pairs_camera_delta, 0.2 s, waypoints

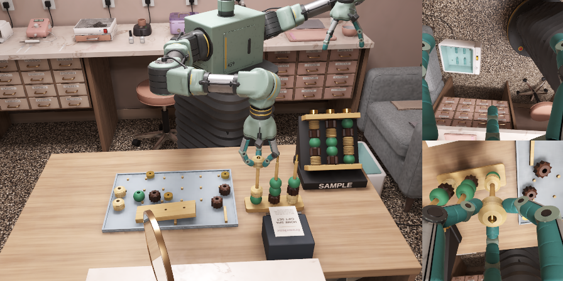R 137 56 1157, 2 84 54, -79 -32 52, 28, tips 0 -23 146, 19 11 146, -18 10 146. L 485 -376 1517, 2 84 54, -78 35 -52, 142, tips 0 82 147, 71 -41 147, -71 -41 147. Base. Camera 859, -2 -84 -54

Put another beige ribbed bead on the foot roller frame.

R: position x=+0 y=+32 z=+21 rotation rx=+0.0 ry=+0.1 rz=+0.1 grip=-15 thumb thumb_x=+0 thumb_y=+14 thumb_z=-6 index index_x=-19 index_y=-10 index_z=-10 middle middle_x=+18 middle_y=-12 middle_z=-10 | L: position x=+0 y=+0 z=+0 | base forward=+0 left=+0 turn_left=+0.0
